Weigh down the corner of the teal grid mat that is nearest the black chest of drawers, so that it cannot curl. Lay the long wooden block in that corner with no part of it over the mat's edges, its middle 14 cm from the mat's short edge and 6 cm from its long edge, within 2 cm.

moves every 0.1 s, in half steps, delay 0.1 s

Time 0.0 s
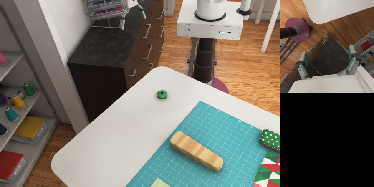C546 R477662530500600494428496431126e571543593

hold
R505504484499500498500
R512510459497500495500
R522520427494498492500
R532526399493496490500
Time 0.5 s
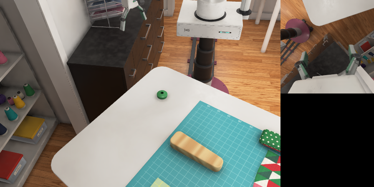C546 R478663527501600494427497431126e570544592

R538530380492496489500
R542532374491496487500
R542534371488496486500
R541534372488496486500
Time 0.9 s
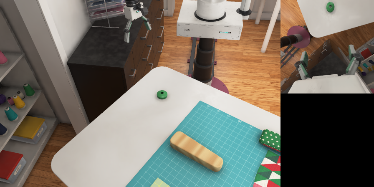C546 R484668507508599489429498430126e564546584

R542534371488496486500
R542536371488498486500
R542536371488498486500
R543536373488496486500
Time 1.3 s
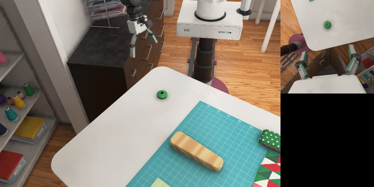C546 R491674485516597483430499428126e558551573

R542536374488496486500
R542536374488496486500
R543536373488498486500
R543536373489498488500
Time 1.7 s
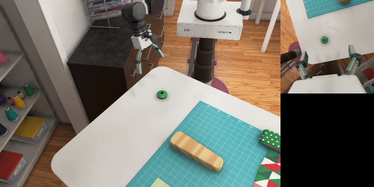C546 R498680464524594478432500427126e553558561

R543538373489498488500
R544538375487496489500
R544540375486496487500
R545540376486496487500
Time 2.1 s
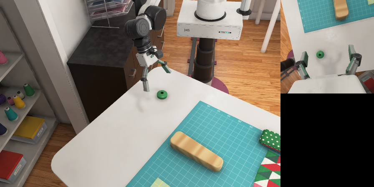C546 R506687442531591473433501426126e549566548

R547542375488498486500
R545542376488498486500
R548544377488498486500
R547546380487498489500
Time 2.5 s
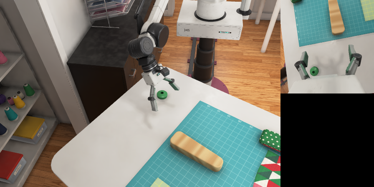C546 R514694421539586468435501424126e547578535

R550546381487498489500
R549546383487498489500
R545544392489496488500
R541542406490498490500
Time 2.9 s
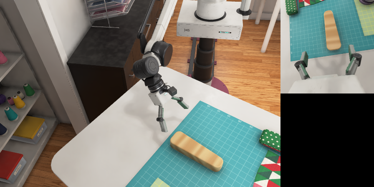C546 R522702401545581463436501423126e546592523

R534536423492498493500
R528530442
R518520461
R509510479
